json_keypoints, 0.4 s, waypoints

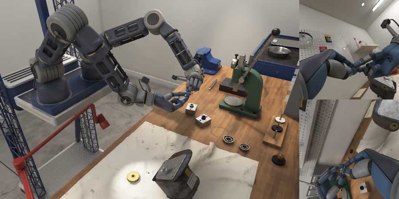R 799 32 229, 52 83 21, 77 -35 -53, 0, tips 12 32 104, 13 49 105, 5 37 56, -8 34 51. L 808 47 233, 19 -89 -41, -40 31 -86, 0, tips 13 -32 104, 14 -47 105, 5 -37 57, -8 -35 51. Camera 1123 -674 704, -48 70 -54, 83 56 -1
{"right": {"points": [737.5, -67.6, 204.6, 791.7, 35.6, 234.6, 807.2, 28.6, 224.0], "thumb": [12.4, 31.6, 104.0], "index": [13.2, 49.5, 104.9], "middle": [5.4, 37.0, 56.3], "ring": [-8.3, 33.8, 50.6]}, "left": {"points": [785.3, 154.0, 282.7, 804.5, 50.4, 224.3, 812.5, 44.1, 241.6], "thumb": [12.8, -31.8, 104.1], "index": [13.7, -46.8, 105.5], "middle": [5.3, -37.2, 56.9], "ring": [-8.4, -34.6, 50.5]}}

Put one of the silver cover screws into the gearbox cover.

{"right": {"points": [737.5, -67.7, 204.6, 791.5, 35.6, 234.7, 807.4, 28.4, 223.9], "thumb": [13.5, 42.0, 100.5], "index": [14.5, 39.7, 101.2], "middle": [5.4, 36.9, 53.8], "ring": [-8.3, 34.9, 47.7]}, "left": {"points": [785.7, 153.5, 282.6, 803.8, 50.7, 222.2, 813.8, 42.8, 243.7], "thumb": [12.8, -26.7, 104.1], "index": [12.6, -52.0, 105.5], "middle": [5.3, -37.3, 58.0], "ring": [-8.4, -34.6, 50.6]}}
